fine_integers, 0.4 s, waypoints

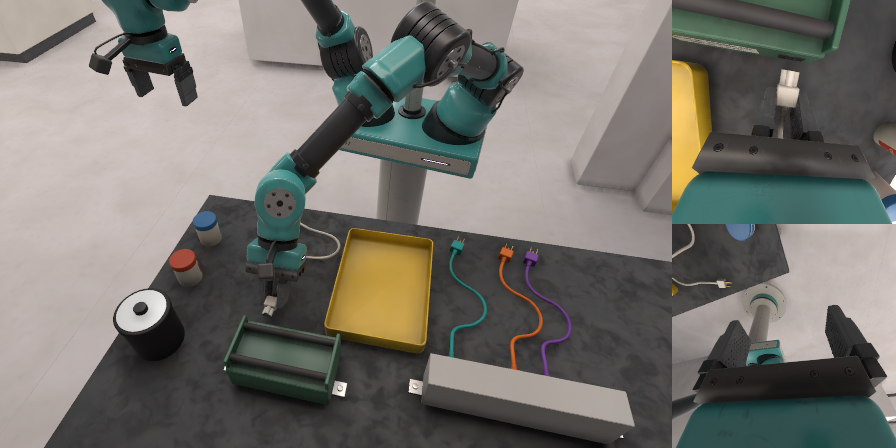R 617 -358 299, 0 0 -100, 0 -100 0, 94. L 823 -51 51, 48 6 -87, 13 -99 0, 21. Camera 1175 223 683, -64 -27 -72, -37 93 -2
61661,-35772,29883,-31414,-2,6,9400,82281,-5070,5117,-30039,-2024,-7795,2095

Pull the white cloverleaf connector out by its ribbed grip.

61649,-35763,29904,-31416,-2,1,9400,80010,-5841,21500,-29350,-1948,-9832,25
